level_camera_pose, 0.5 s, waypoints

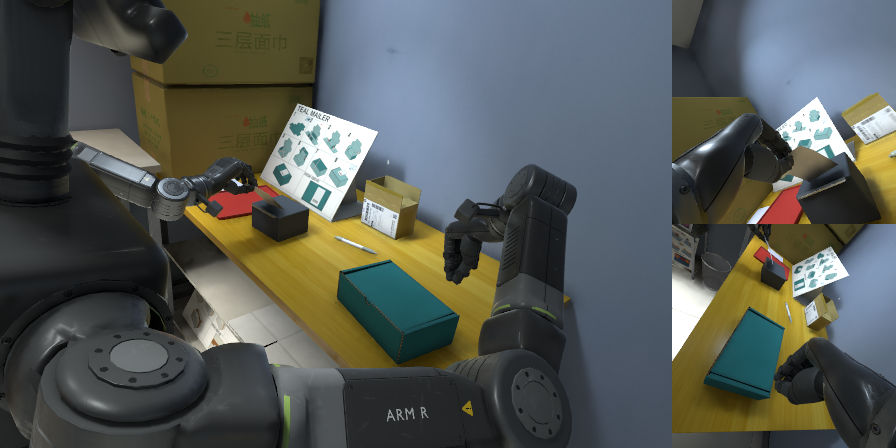R 251 386 635, 0 100 0, -35 0 94, 0, tips 15 41 124, 21 51 126, 4 49 125, -12 51 121, -28 53 109. L -175 391 996, 49 54 68, -32 84 -44, 0, tips 15 -39 124, 20 -50 125, 5 -51 125, -12 -47 121, -27 -49 110. Base. Camera 549, 4 43 90, 100 -10 0
R563596409500600500465500594000t500500500i500500500m500500500r500500500l500500500 L456598499549554568468584456000t500500500i500500500m500500500r500500500l500500500 B500500500

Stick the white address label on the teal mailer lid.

R563597409501600500465500594000t501503499i500498499r500501500l500501500 L460593496549554568468584456000t501489495i500508497m499503499r500501499
